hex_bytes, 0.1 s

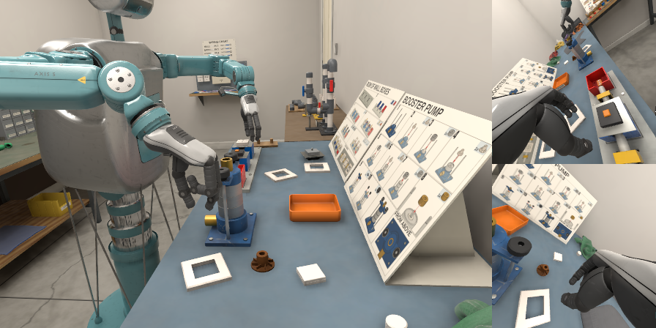R -95 228 501, 0 100 1, 93 0 -37, 10, tips 15 29 124, 16 64 125, 6 43 74. L -1 257 1092, 0 100 0, -27 0 96, 58, tips 15 -10 124, 21 -83 125, 4 -83 125. Base. Camera 382, -2 31 95, 100 7 0

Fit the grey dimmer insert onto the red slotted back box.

800800800800800800E4B8008008008008008008008008007527FA8097FB7F871D659800800800800800800800800800800800800
